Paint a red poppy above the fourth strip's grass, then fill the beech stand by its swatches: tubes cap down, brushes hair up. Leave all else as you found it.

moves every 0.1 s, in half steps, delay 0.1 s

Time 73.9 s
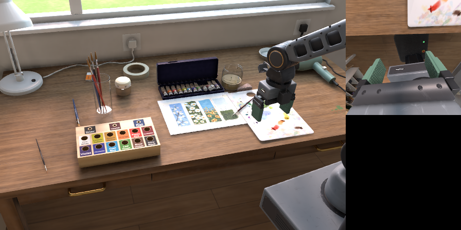C538 R580661462499600501592500540094e622564405

hold
B500500502
B502500507
B503500515
B505500524
B506500531
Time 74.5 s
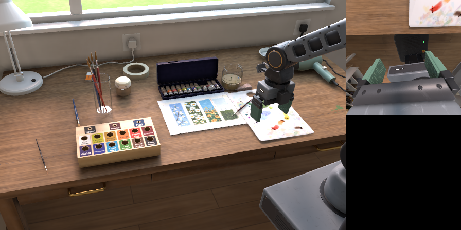C538 R577661462499600501590500543094e621564405

B508500538
B510500545
R499500498 B511501552
B512501557
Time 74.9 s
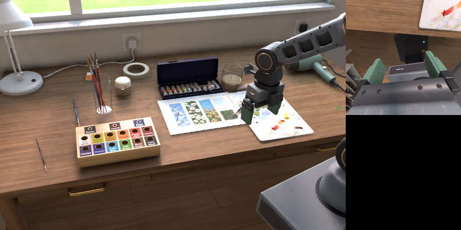C538 R567661458499600501585500553094e617564407

B513501563
B515501567
B516501572
B516501576
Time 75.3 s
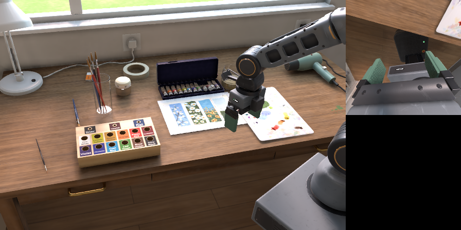C538 R552661450499600501573500568094e610564410

B516501580
B518501583
B519502585
B519502587
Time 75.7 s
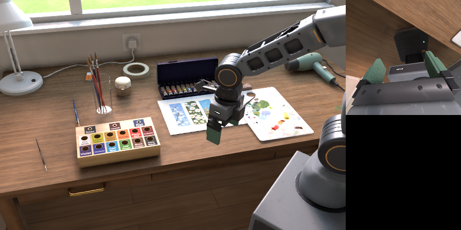C538 R536661436499600500556500583094e601564410

R499500498 B518502587
B518502586
B518502585
B518502584
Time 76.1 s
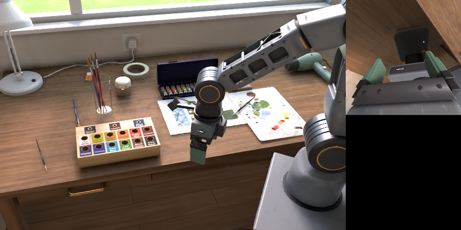C538 R523661417499600500533500595094e592564409

B518502582
B517502580
B516502575
B515502572
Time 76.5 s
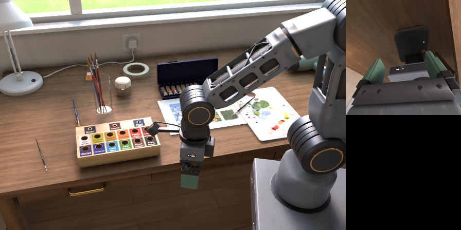C538 R515661396499600500509500600094e585564405

B514501567
B513501562
B512501557
B511501552
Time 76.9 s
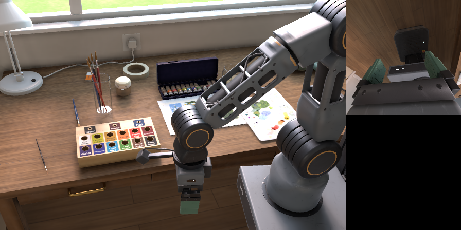C538 R512661379499600500490500599094e579564401

B510501545
R499500503 B508501538
B506501530
B505501523
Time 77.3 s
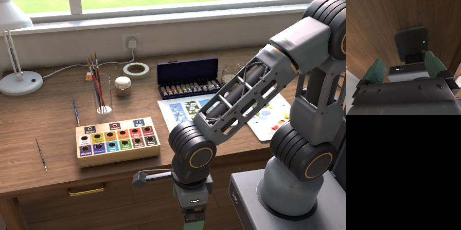C538 R512661368499600500477500597094e576564398

B503501516
B501501509
hold
hold
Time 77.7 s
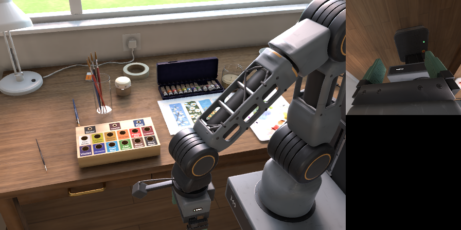C538 R513661364499600500474500596094e576564398

hold
R499500503500500500460 B500500500
R493500519500506500460
R484498539499514503460
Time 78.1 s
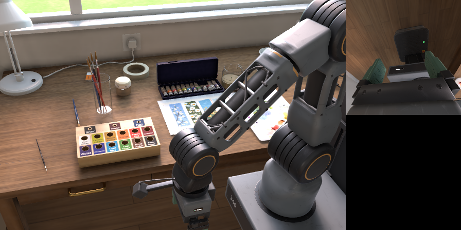C538 R512661366499600500475500597094e576564398

R471496569499524503500
R459494595500532504500
R455494610500536504460
R455494615500536504460
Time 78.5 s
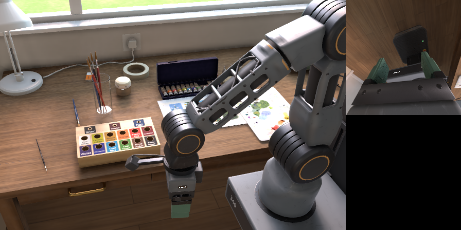C538 R505660384497600499496501600069e576564399

R460494614502536506460
R463494619503536505462
R468496620503534505500
R471496621503534505500
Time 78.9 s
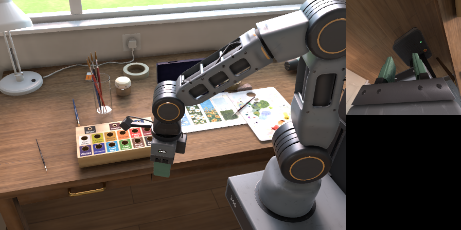C538 R497659409493600501521501598033e572564401

R476496621503534505500
R481494622502532503500
R485494624502532503500
R489496624505532504500
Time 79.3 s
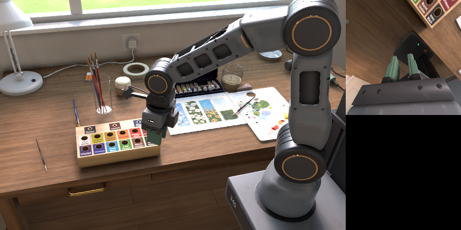C538 R493658434491600503543501590022e566566406

R494496623505532504500
R498496623504530502500
R503494627504530502500
R506496627505530504500
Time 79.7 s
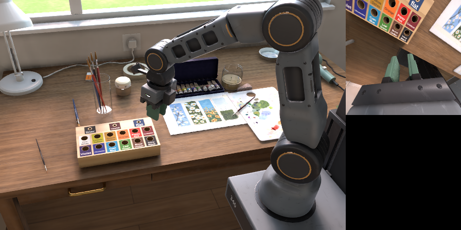C538 R493657460490599507562500578022e560568414

R511496624505530504500
R515496623504530502500
R520494623504530502500
R524496622504530502500
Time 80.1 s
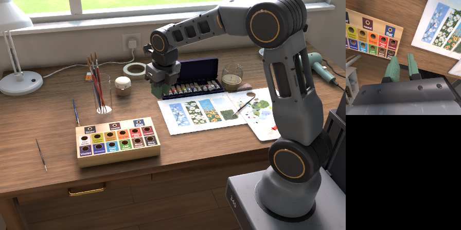C538 R496656486490599511578501563022e556572425

R529496622506530501500
R532496620506530501500
R537496619506528501500
R541496619504528502500
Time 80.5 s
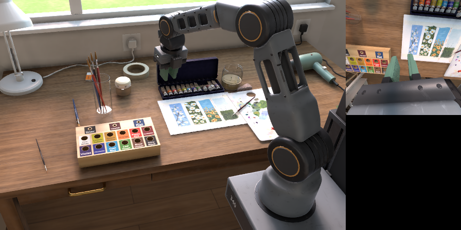C538 R503655511492598516589500545022e554579438

R541496614504528502500
R537496605506526501500
R527498578504520500500
R518498550503514501500
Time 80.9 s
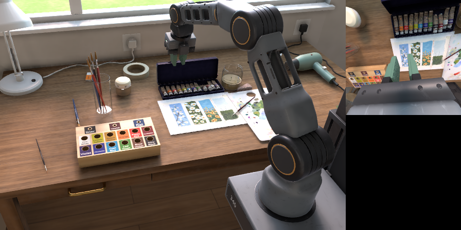C538 R511654532494598519596500528022e553588450

R508498523
R503500508
hold
hold
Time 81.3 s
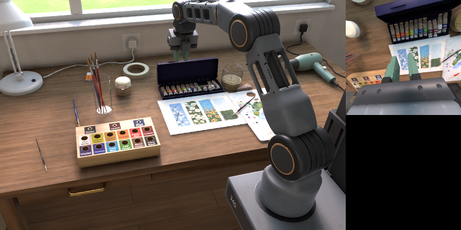C538 R512654535494598520597500526022e553589451

hold
R500508500e500510500
R500524500e500524500
R500540500e498538501
R500550500e498544501
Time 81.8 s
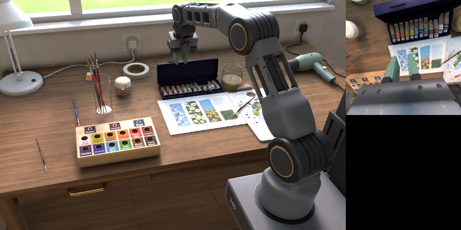C538 R512659535494598520597500526022e553594451

R499554498e498546501
R500548500e498544501
R500540500e500542500
R500540500e500542500
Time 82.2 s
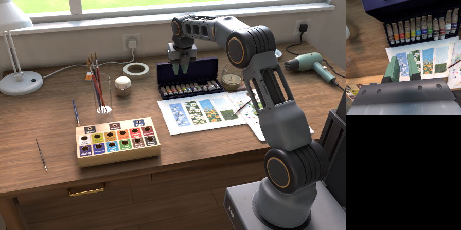C538 R512669535494598520597500526022e553603452

R500540500e500542500
R500532500e499540498
Re501526497
hold
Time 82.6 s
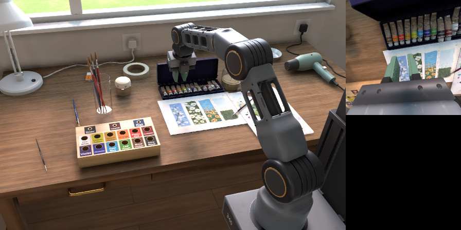C538 R512676535494598520597500526022e553611451

hold
hold
hold
R496512512497500507500
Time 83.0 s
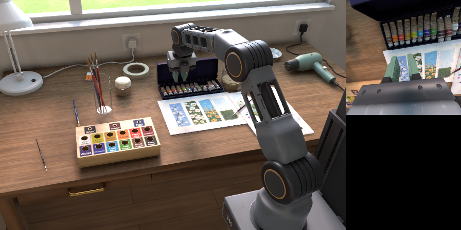C538 R512675535494598520597500526022e553611451

R491522527495500518500
R487540546492502532500
R483548559490502540500
R486544552491502537500
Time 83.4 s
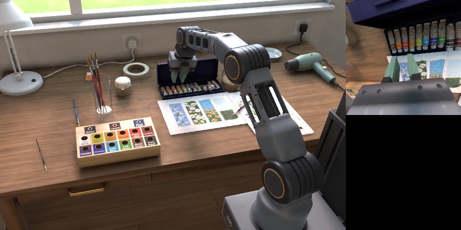C538 R510682544476596515595520524022e554620460

R490528535494500528500
R494510516
hold
hold
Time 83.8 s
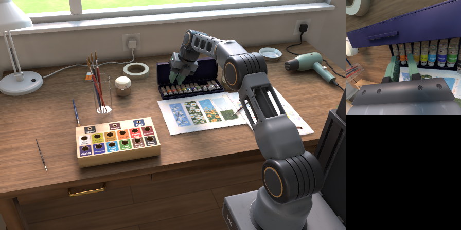C538 R508686549464593512592532524022e556626464

R500500500
R500502500499500503500
R501508502498500511500
R504512502496502519500
R505520504491500527500
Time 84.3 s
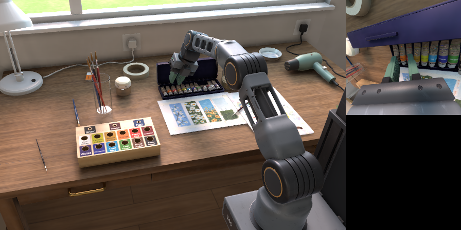C538 R508687549459591511590537523022e557626465

R506522506491500530500
R503520505494500520500
R501512502
R499510498
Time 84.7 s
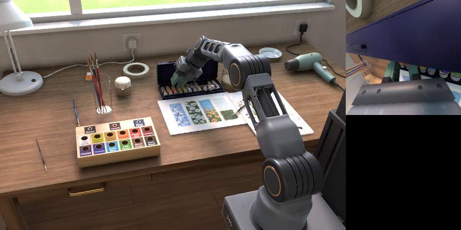C538 R509691550445583507582552521022e560629467

R500510500
R500508500
R500508500500500500500
hold
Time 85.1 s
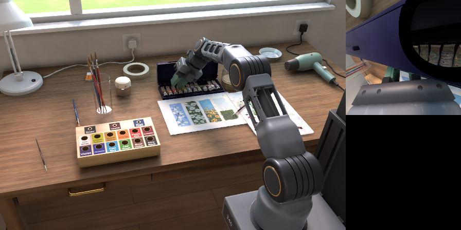C538 R509692550445583507582553521021e560629468

hold
R500502500
R497498499
R491498501
R482500502
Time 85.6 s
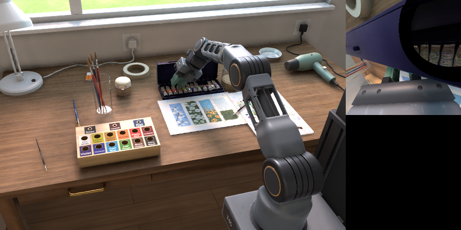C538 R509691550445583507582553521022e560629468

R487504501
R496508500
R501508502
R501506502
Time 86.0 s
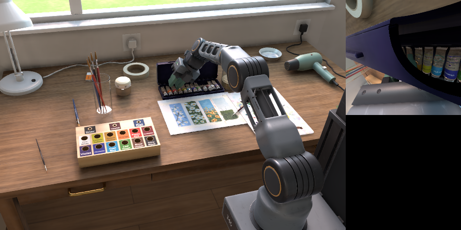C538 R507693550445583507582553521022e559631468

R511502502
R522502505
R526502507
R523502506
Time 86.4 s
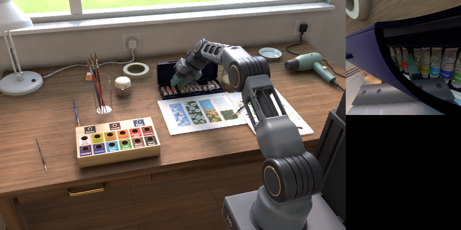C538 R510693551445583507582553521022e560631469

R517502504
R508500502
R500492500
R493482497501500494500
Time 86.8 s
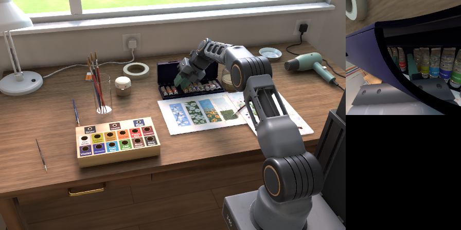C538 R512693552445583507582553521022e561631469

R485476491506502477500
R480476487510504460500
R482482488510504460500
R488488493508504468500
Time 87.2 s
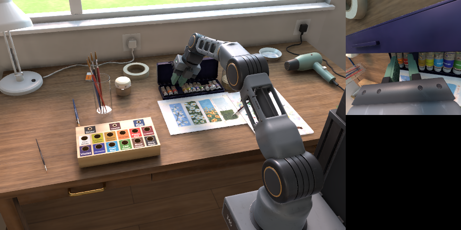C538 R509688549464593513592532522022e556627465

R495494496505502482500
hold
hold
hold
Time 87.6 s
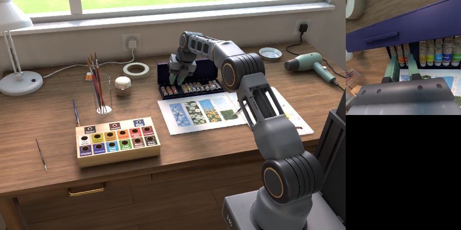C538 R509688549472595515595525521022e554626464

R499510503497500507500
R500520504495500515500
R502530506495500522500
R503532508496500524500
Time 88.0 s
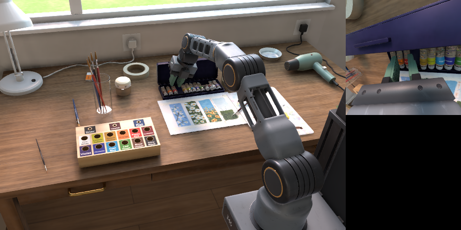C538 R509691550463592513592534521022e556628465

R503530505496500517500
R501526502
R499516498
R499508498500498500492
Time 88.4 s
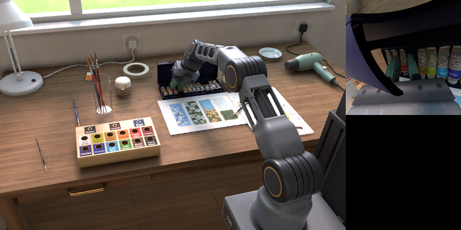C538 R509696550457589512589541520022e557630467

hold
hold
hold
R500502500
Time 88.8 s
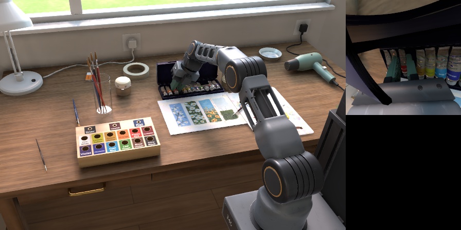C538 R509697550457589511589541521017e557630467

R503500501
R504498502
R509498503
R511498502500500500506
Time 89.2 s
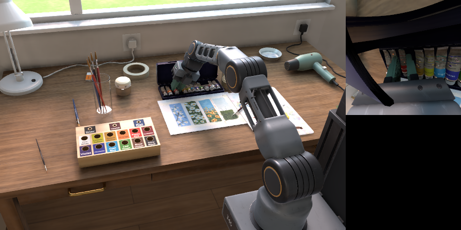C538 R510697551457589511589541521017e557630467

hold
hold
hold
R501500502502500496500
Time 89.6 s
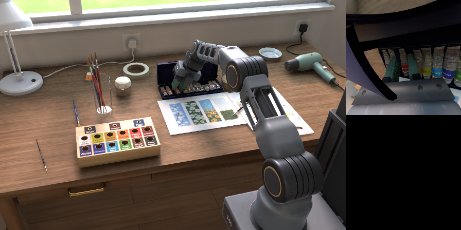C538 R511696551457589511589541521022e558630467

R499502503505500478500
R498502504508500461500
R495504503511500455500
R498508504511500455500
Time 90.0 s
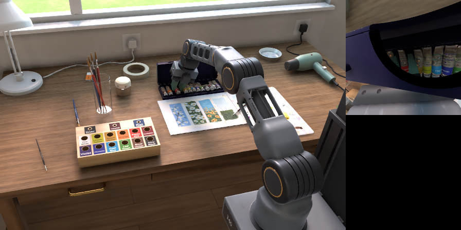C538 R510697551477596516596519522023e553632467

R498508501509500466500
R500508500506500477488
hold
hold
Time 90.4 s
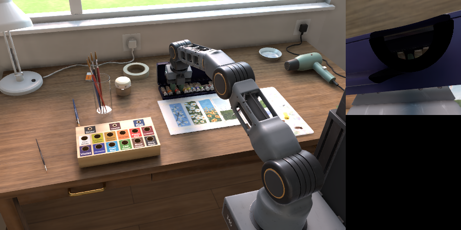C538 R510698552495598520597500523023e549635466

hold
hold
hold
R500500500500500500493
hold
R500500500500500500504
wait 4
R500488500500500500490
R502476496
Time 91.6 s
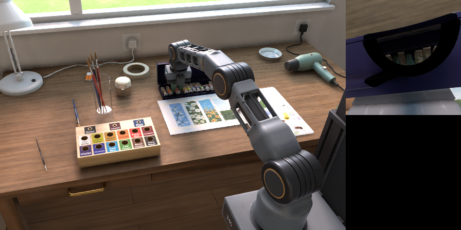C538 R510698552495598520597500523017e549635466

R511462481
R524458463
R541464438
R553474416
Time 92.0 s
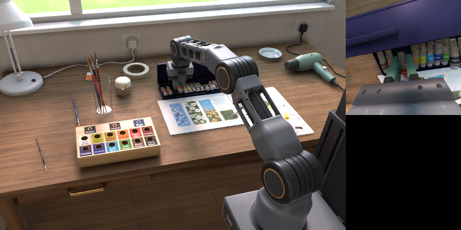C538 R514691546495598521597500523017e552621459

R563484402499498498500
R567492397
R569500393
R568504392
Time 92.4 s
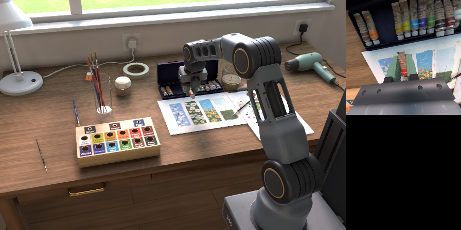C538 R527688526495598521597500523017e561601443

R569508393
R569510393497498499500
R567516397
R565522398
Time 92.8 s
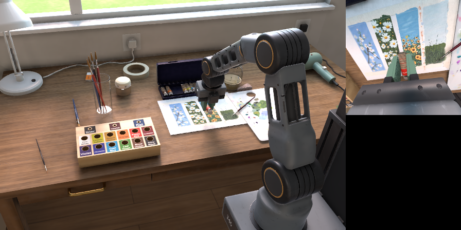C538 R541690504495598521597500524017e570591427

R559530407
R549534421
R531532449
R515528471500498500510
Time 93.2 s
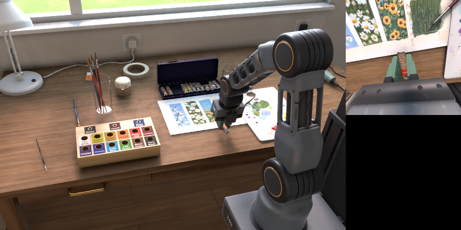C538 R552696486495598520597500524017e574588418

R505516490
R501506497
hold
hold
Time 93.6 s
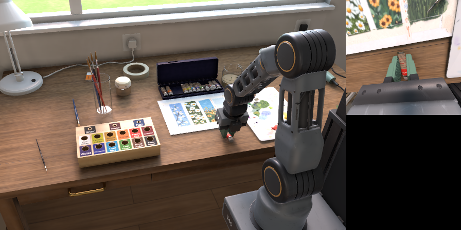C538 R553699483495598521597500525023e574588419

hold
R500500500497500499500
R501500497486500497500
R501500494471500492500
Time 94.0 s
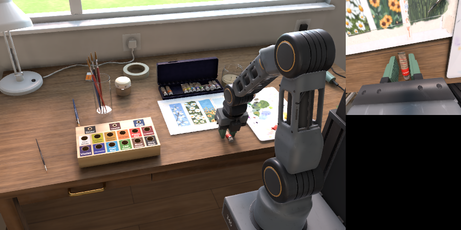C538 R553699483495598519597500525027e574588420

R503500493454500487500
R501496494441500483500
R501492497434500483500
R500492500431502482500
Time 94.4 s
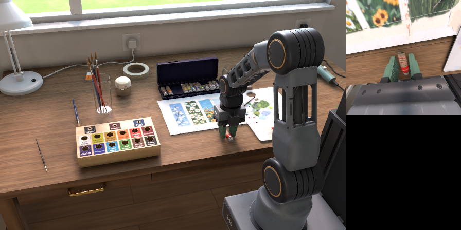C538 R554698482505599484597499526027e570593433

R501492502431502482500
R499492503433500481500
R498492504434500483500
R499496506437500484500
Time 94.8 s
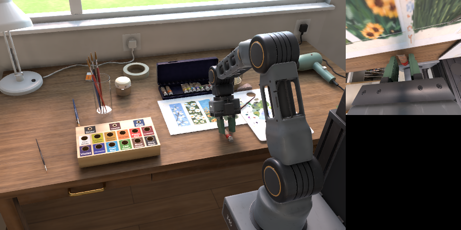C538 R554697482516578440597499525027e564607452

R500498504451500487500
R499498503468500492500
R498498501483500496500
hold
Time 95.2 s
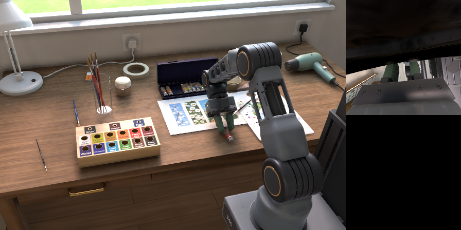C538 R553696483521554419597500525027e562617460

hold
hold
R501500497500498500500
R501498494500496500473
